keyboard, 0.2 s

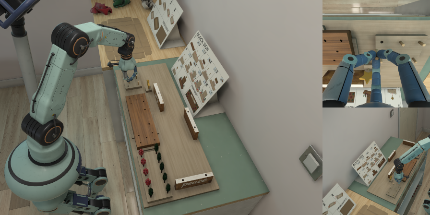R -160 933 1048, 0 100 0, 26 0 96, 4, tips 0 -9 146, 10 5 146, -9 5 146. Base. Camera 1033, 2 74 67, 100 -2 0

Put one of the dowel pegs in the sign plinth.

> d24 r14 s40 x4
